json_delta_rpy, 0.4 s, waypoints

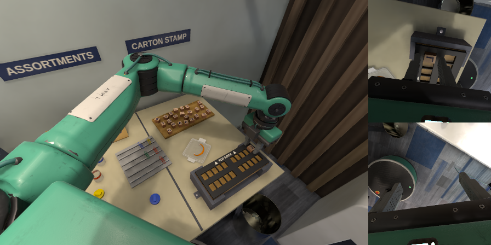R 346 -531 307, 0 0 -100, 0 -100 0, 110. L 544 -72 82, -1 0 -100, -62 -79 0, 33. Base. Head 22 45. Camera 129 27 561, 65 26 -71, 37 -93 0

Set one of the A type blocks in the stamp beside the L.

{"right": {"position": {"x": -0.5, "y": 0.0, "z": -0.4}, "rotation": {"roll": -0.1, "pitch": -0.1, "yaw": 0.0}}, "left": {"position": {"x": 10.1, "y": 53.1, "z": 38.2}, "rotation": {"roll": 0.1, "pitch": 0.0, "yaw": -1.1}, "grip": 0.27}, "base": {"forward": 0.1, "left": 0.1, "turn_left": 0.0}, "head": {"pan": -0.1, "tilt": 0.0}}
